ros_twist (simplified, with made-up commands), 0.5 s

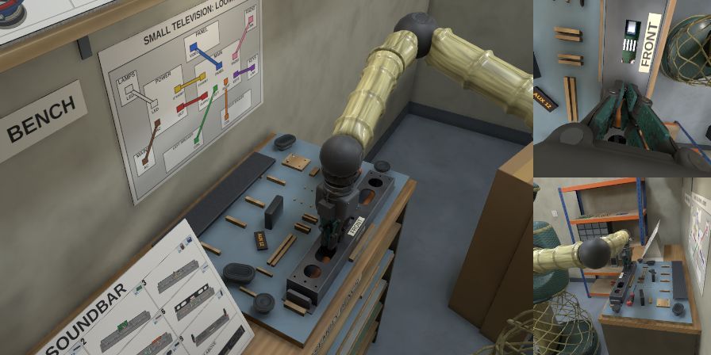R 632 -80 88, 0 0 -100, -85 52 0, 8. Base. Camera 631 727 897, 15 -77 -62, -98 -18 -1

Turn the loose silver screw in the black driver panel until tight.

twist: {linear: {x: 0.008, y: -0.010, z: -0.001}, angular: {x: 0.00, y: 0.00, z: -1.13}}
gripper: {position: 0.000}
cmd_vel: {linear: {x: 0.000, y: 0.000}, angular: {z: 0.000}}
